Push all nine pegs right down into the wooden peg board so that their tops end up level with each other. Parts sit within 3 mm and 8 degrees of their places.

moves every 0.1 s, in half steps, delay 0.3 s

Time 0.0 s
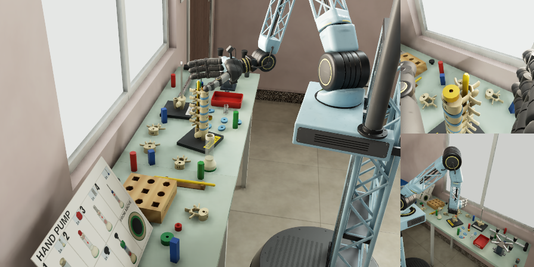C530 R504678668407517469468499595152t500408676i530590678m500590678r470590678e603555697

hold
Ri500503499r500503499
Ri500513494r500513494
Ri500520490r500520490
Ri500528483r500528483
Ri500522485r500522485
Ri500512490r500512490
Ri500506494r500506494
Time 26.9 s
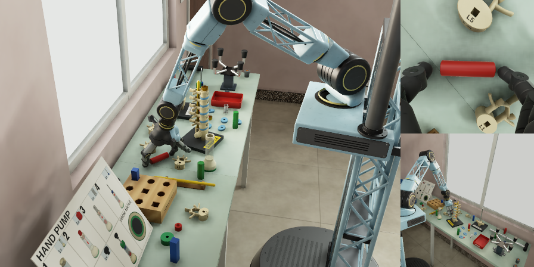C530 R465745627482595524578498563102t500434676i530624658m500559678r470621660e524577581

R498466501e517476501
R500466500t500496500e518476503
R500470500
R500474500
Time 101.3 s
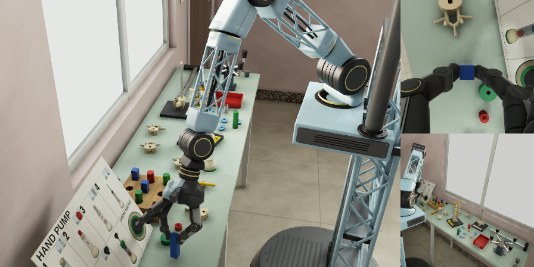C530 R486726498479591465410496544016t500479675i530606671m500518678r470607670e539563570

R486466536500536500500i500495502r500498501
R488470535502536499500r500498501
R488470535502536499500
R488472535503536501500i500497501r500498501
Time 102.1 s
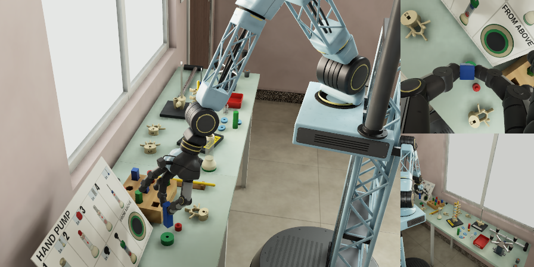C530 R481710513465591479441497581016t500479675i530596676m500518678r470602673e561550560

R489476533503536501500e552504446
R486476536503536501500r500498500
R486478536502536499500
R485482538502536499500r500498501
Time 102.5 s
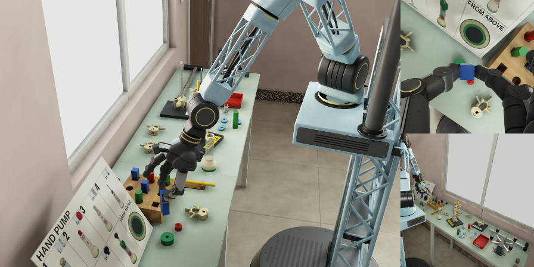C530 R478704520461591488464497593016t500479675i530594676m500518678r470600674e571548552

R484486543503536501500r500496502
R483492545503536501500
R481498546500536500500
R479512546500534500500
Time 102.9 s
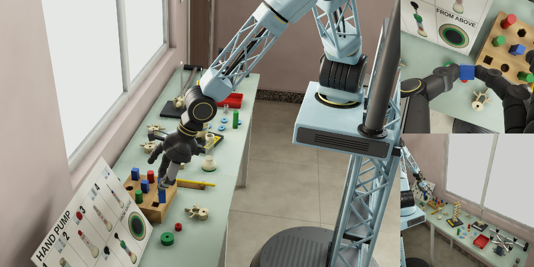C530 R475699529460592499490497599016t500479675i530594676m500518678r470598675e580550542

R478520544502530499500
R485526534503520501500
R490528522501510502500
R495518512500504500500
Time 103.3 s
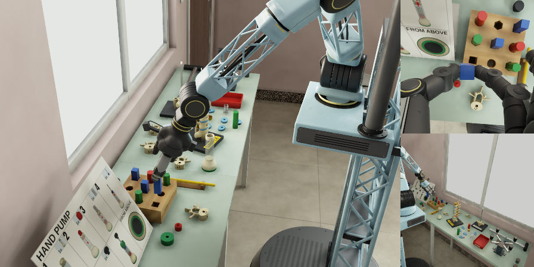C530 R471699539461592509516497599016t500479675i530594676m500518678r470595677e582555534

hold
hold
hold
R500516500503500501500
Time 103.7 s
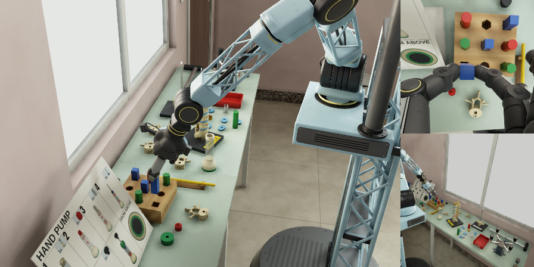C530 R469704544462591514526496596016t500479675i530594676m500518678r470595677e579560530

R499534498
R501548496
R500548500501500502500
R501538502
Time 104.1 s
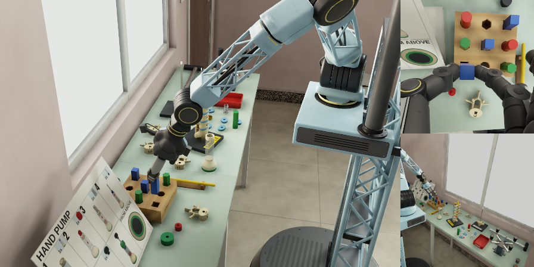C530 R469705544462591514526496596016t500479675i530594676m500518678r470595677e579562529

R500526500
R500518500
R501520502
R501530502
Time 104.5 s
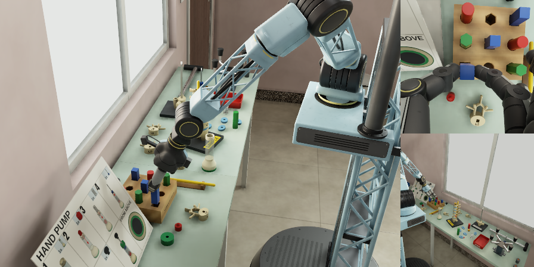C530 R469715543461591515526495596016t500479675i530594676m500518678r470595677e575567526

R500538500
R500542500
R502540499
R503532501
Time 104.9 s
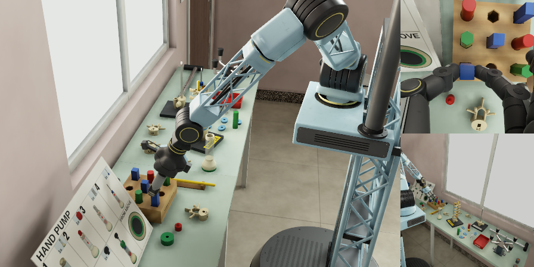C530 R468719543461591515526495596016t500479675i530594676m500518678r470595677e572569526

R501524502
R500516500
hold
hold
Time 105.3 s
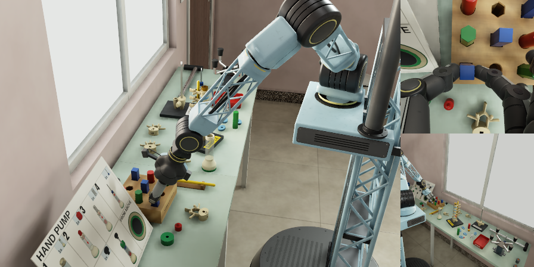C530 R469726543461591515526495596016t500479675i530594676m500518678r470595677e569573525

R502504499t500507498m500488496
R502498499t500499500m500499500
R502490499m500501500
R501478502
R499464504t500500499m500500499
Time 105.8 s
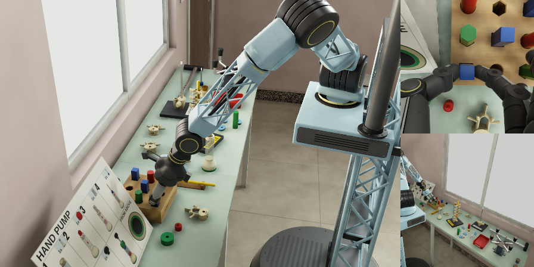C530 R468727543461591515526495596016t500479675i530594676m500518678r470595677e568574525

R500454508t500499500
R500436521t500495500i500506497m500505500r500506497
R496418535t500491500i500517491m500509500r500517491
R494414556t500488500i500520489m500512500r500520488
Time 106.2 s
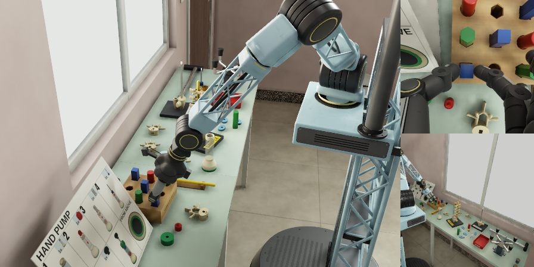C530 R469723544461591515526495596019t500477675i530594676m500520678r470595677e570571526

R492422576t500488500i500519488m500512500r500519487
R491436591499502498500i500514490r500514490
R491448599t500496500i500510492r500510492
R490458604r500506495
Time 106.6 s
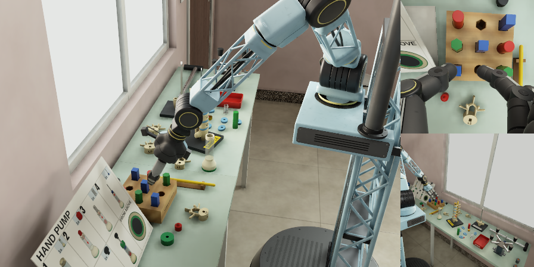C530 R468708551461591515526495596034t500470675i530608669m500527678r470608670e575561532

R490468608502502499500i500503497
R490474610r500505496
R492480609i500501499
R495484611i500501499r500504497
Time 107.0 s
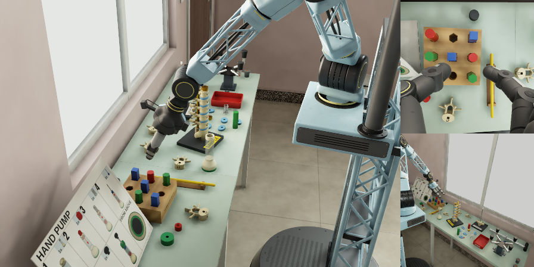C530 R466696571461591515527496596049t500463675i530623659m500535678r470621660e573550548

R493486613r500501499
R495486613500502500500
R497486612
R498488609
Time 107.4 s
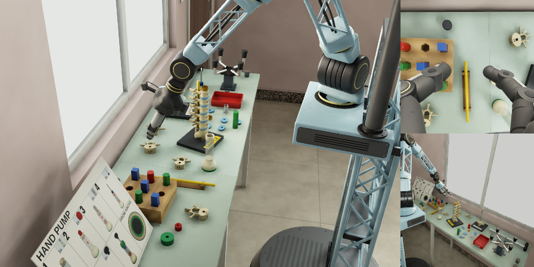C530 R465691594462591516527495596049t500463675i530624657m500535678r470625657e568543563

R500488607r500502498
R502488606500502500500
R504486608e492490569
R508488606e496492568
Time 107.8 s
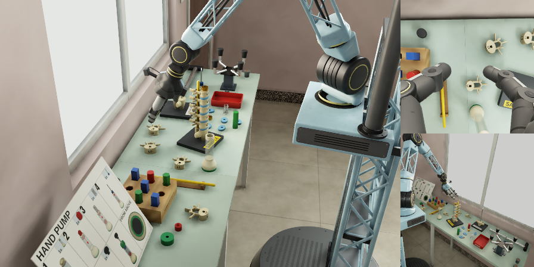C530 R464689618462591516528495596049t500463675i530624657m500535678r470623659e564539581

R510490606r500503497e499492571
R514490607e499494563
R521490607500502500500e499496559
R526494603e500498554
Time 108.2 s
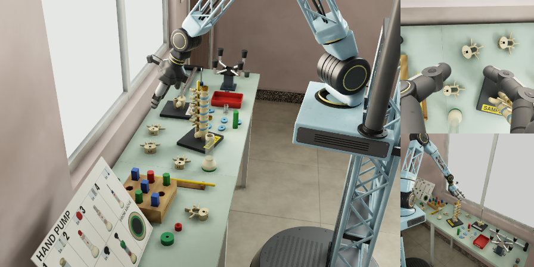C530 R465686641462591516529495596049t500463675i530625657m500535678r470623659e562537597

R530498602e500500554
R538502601e502500554
R545506597500502500500e500502548
R552510593e500502546
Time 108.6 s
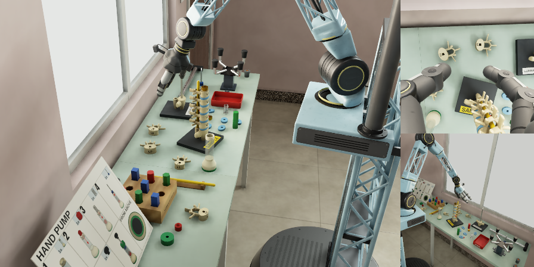C530 R469684663462591516529495595049t500463675i530625657m500535678r470622659e562536610

R559518588e497506543
R567528586e491510538
R571538579499502498500e482516537
R569548568e473522536
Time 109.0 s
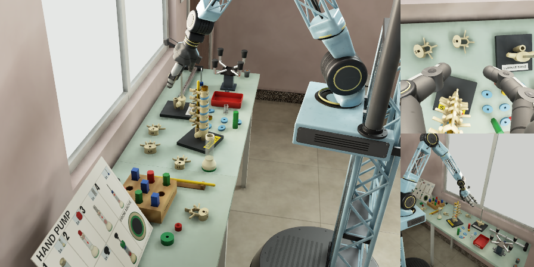C530 R478686684462591516530496595049t500463675i530625657m500535678r470622659e562536621

R567562559e471528549
R557574549e474532565
R550586541e468540571
R541596531e454552562
